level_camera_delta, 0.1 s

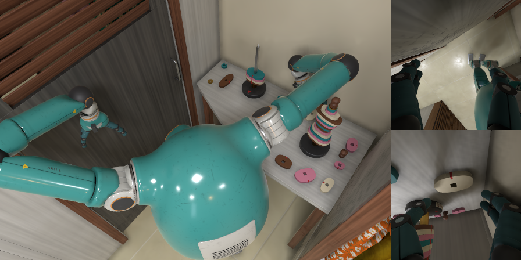R 439 1060 801, 39 80 -46, 83 -9 55, 95, tips 0 -57 145, 12 56 147, -12 55 147. L -426 828 552, -9 100 4, 96 8 27, 126, tips 0 75 145, 12 -74 147, -12 -74 147. Base. Camera 1113, -9 82 56, 99 10 0

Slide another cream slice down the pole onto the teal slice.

R500502500500500501501t500500500i500500500m500500500 L500500500 B500500500
